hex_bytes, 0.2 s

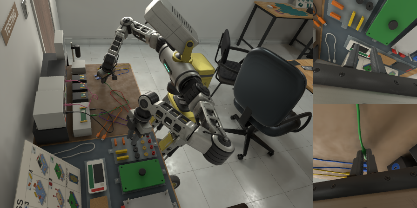R -211 877 1082, -23 95 20, -58 3 -81, 9. L 8 718 525, -22 97 -14, 54 0 -84, 26. Base. Camera 902, 11 69 72, 99 -15 0

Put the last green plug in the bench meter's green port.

8866717E48FB80194BFF0800800800800800800C2C800800800
